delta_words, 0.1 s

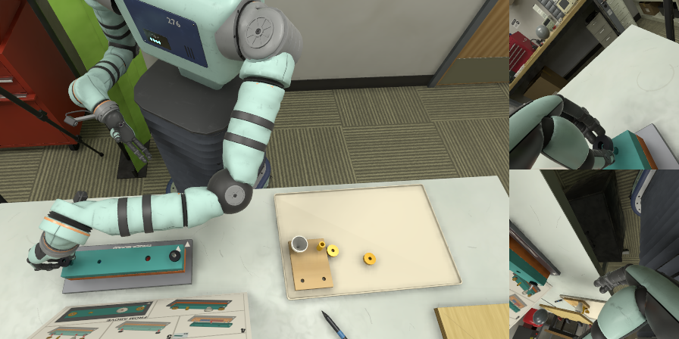R -290 659 431, 56 -25 -79, 42 91 1, 81, tips 13 -10 103, 18 89 104, 3 90 105. L -403 695 163, -1 100 -1, 94 1 34, 18, tips 12 -21 105, 18 -51 105, 3 -52 106. Base. Camera 792, 3 87 50, 100 -3 0

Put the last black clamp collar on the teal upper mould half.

R right 0 tipaway 0 L down 4 close 15t500491498i500504499m500505498 B500500500
